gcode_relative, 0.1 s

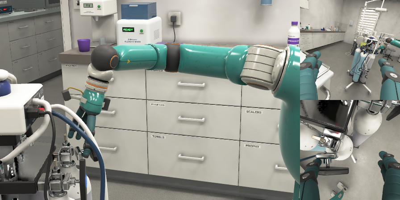R 237 -693 875, 23 -25 -94, -78 -63 -2, 126, tips 0 -75 145, 12 74 147, -12 74 147. L 464 121 1082, 33 -94 -7, -93 -34 13, 126, tips 0 75 145, 12 -74 147, -12 -74 147. Camera 1217 -155 1311, -91 -31 -28, -32 95 -2

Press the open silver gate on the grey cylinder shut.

T1 G91 G1 X2.8 Y-2.7 Z-0.5 A0.1 B-0.3 C0.0 S126.1
